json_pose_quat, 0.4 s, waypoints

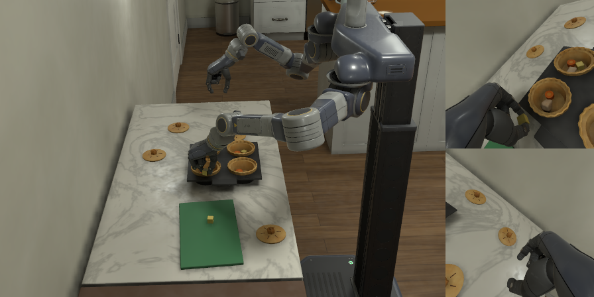R 463 -314 153, 0 0 -100, 100 0 0, 21, tips 15 21 125, 16 72 125, 6 43 74, -10 40 66, -21 39 60. L 501 153 84, -6 -12 -99, -91 42 0, 5, tips 15 -33 124, 16 -61 126, 6 -45 64, -10 -42 58, -22 -41 52. Base. Camera 408 1669 1021, 2 -87 -49, -100 -1 -3
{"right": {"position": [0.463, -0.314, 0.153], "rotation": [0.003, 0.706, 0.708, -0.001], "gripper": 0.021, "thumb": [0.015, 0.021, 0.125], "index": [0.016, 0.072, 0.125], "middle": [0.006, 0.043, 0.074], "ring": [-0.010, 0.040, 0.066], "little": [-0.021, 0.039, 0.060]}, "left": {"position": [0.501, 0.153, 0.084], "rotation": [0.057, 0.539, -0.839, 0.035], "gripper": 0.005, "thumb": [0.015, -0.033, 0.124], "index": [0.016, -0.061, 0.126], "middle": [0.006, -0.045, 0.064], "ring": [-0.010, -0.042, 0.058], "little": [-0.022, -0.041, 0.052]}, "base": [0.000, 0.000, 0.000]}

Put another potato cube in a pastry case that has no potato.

{"right": {"rotation": [0.003, 0.706, 0.709, 0.000], "index": [0.015, 0.072, 0.125], "middle": [0.006, 0.043, 0.075], "little": [-0.021, 0.040, 0.060]}, "left": {"position": [0.498, 0.079, 0.068], "rotation": [0.063, 0.428, -0.901, 0.028], "gripper": 0.000, "thumb": [0.015, -0.040, 0.122], "index": [0.017, -0.053, 0.123], "ring": [-0.010, -0.042, 0.057], "little": [-0.021, -0.041, 0.052]}}
